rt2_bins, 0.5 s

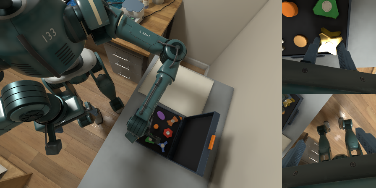R 352 9 293, 0 0 -100, 0 -100 0, 110. L 459 179 67, 0 0 -100, 31 -95 0, 39. Base. Camera 517 155 731, -32 18 -93, 47 88 1

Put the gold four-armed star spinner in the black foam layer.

0 128 128 128 128 128 128 0 128 127 114 128 128 128 255 128 128 128
